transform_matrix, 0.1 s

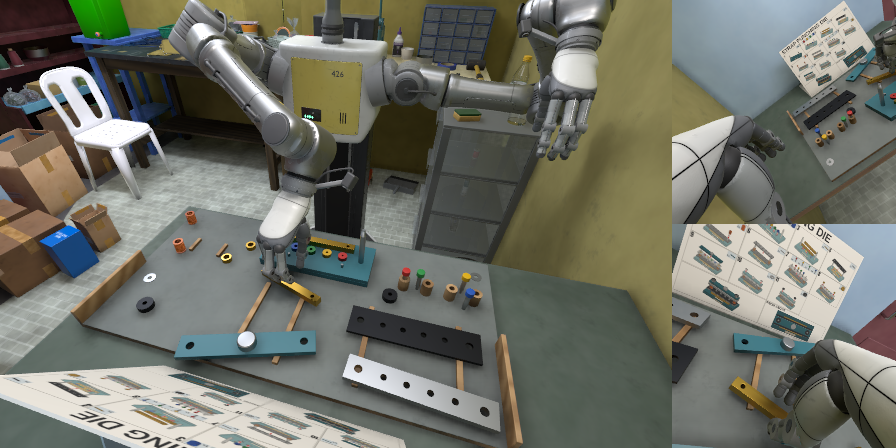R 698 113 66, -1 8 -100, 94 -33 -3, 24, tips 15 31 134, 25 71 135, 7 71 136, -11 43 71. L 429 521 275, 0 0 -100, -100 0 0, 104, tips 9 10 133, 25 -112 135, 7 -113 135, -11 -113 131. Base. Camera 1085 298 517, -75 -20 -63, -27 96 2
right matrix: 0.330 0.944 -0.006 0.698 0.941 -0.329 0.075 0.113 0.069 -0.030 -0.997 0.066; gripper: 0.024; thumb: 0.015 0.031 0.134; index: 0.025 0.071 0.135; middle: 0.007 0.071 0.136; ring: -0.011 0.043 0.071
left matrix: 0.000 -1.000 -0.001 0.429 -1.000 0.000 -0.001 0.521 0.001 0.001 -1.000 0.275; gripper: 0.104; thumb: 0.009 0.010 0.133; index: 0.025 -0.112 0.135; middle: 0.007 -0.113 0.135; ring: -0.011 -0.113 0.131
base: 0.000 0.000 0.000

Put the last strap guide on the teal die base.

right matrix: 0.355 0.935 -0.002 0.707 0.932 -0.353 0.082 0.112 0.076 -0.031 -0.997 0.055; thumb: 0.016 0.031 0.134; ring: -0.011 0.044 0.071
left matrix: 0.000 -1.000 -0.003 0.429 -1.000 0.000 -0.002 0.521 0.002 0.003 -1.000 0.274
